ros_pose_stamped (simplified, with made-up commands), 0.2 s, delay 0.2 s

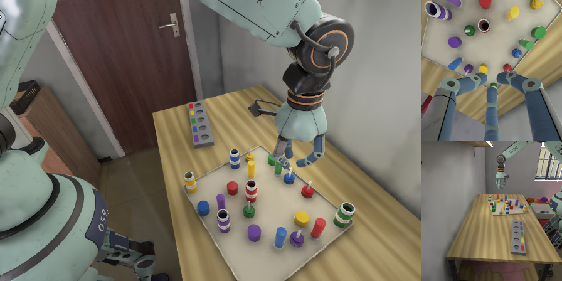R 573 -103 189, 0 0 -100, 97 25 0, 19, tips 0 -17 146, 15 9 146, -15 9 146. Base. Camera 340 -373 551, 15 74 -66, 95 -29 -11
pose: {position: {x: 0.5729, y: -0.1026, z: 0.1890}, orientation: {x: 0.612, y: 0.791, z: 0.001, w: 0.002}}
gripper: {position: 0.0194}
thumb: {thumb_x: 0.0000, thumb_y: -0.0174, thumb_z: 0.1465}
index: {index_x: 0.0154, index_y: 0.0089, index_z: 0.1462}
middle: {middle_x: -0.0155, middle_y: 0.0089, middle_z: 0.1462}
base: {forward: 0.0000, left: 0.0000, turn_left: 0.000}

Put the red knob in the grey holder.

pose: {position: {x: 0.5727, y: -0.1027, z: 0.1893}, orientation: {x: 0.612, y: 0.791, z: 0.002, w: 0.002}}
thumb: {thumb_x: 0.0000, thumb_y: -0.0173, thumb_z: 0.1463}
index: {index_x: 0.0157, index_y: 0.0092, index_z: 0.1463}
middle: {middle_x: -0.0157, middle_y: 0.0092, middle_z: 0.1463}
base: {forward: 0.0071, left: 0.0174, turn_left: 0.013}
